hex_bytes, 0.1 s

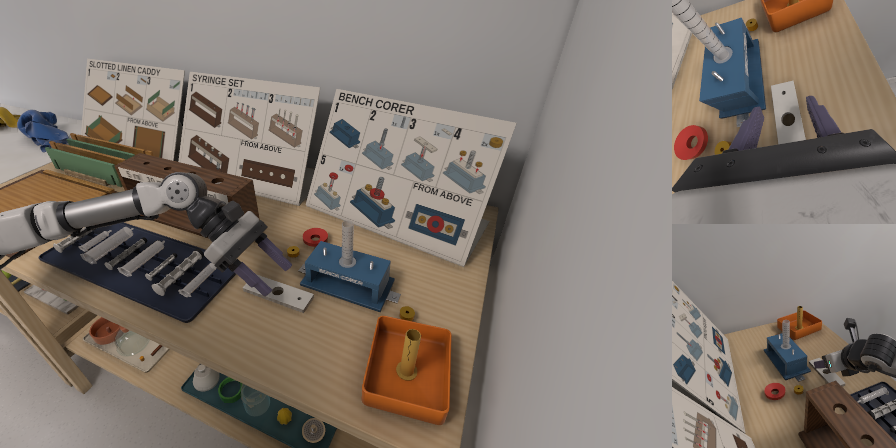R -121 479 478, 69 65 -32, -42 0 -91, 60. Base. Camera 529, -1 60 80, 100 1 0

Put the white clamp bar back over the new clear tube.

7ED7FD814800800800735800800800
